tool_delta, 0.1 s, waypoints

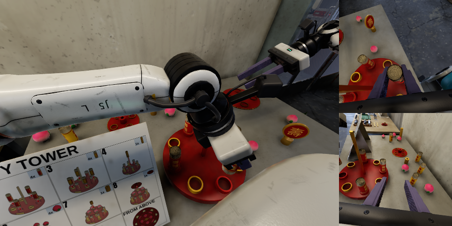R 284 257 470, -81 59 -3, -3 0 100, 52. L 171 302 180, 56 82 8, 15 0 -99, 35. Base. Head -32 42. Camera 495, 0 67 74, 100 0 0

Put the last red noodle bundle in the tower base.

R500500500501500499500 L483506536505501493465 E505501
